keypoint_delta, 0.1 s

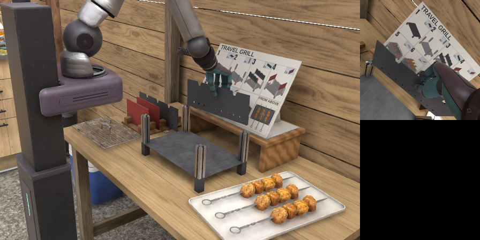R 144 425 1352, 9 99 6, 64 -10 76, 0, tips 16 40 124, 22 52 126, 3 51 125, -13 48 121, -28 49 109. Base. Camera 686, 1 37 93, 100 -2 0

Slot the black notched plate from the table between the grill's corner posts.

R499504500501500501501499501t501534481i496473486m501494497r501495498l500500500 B500500500
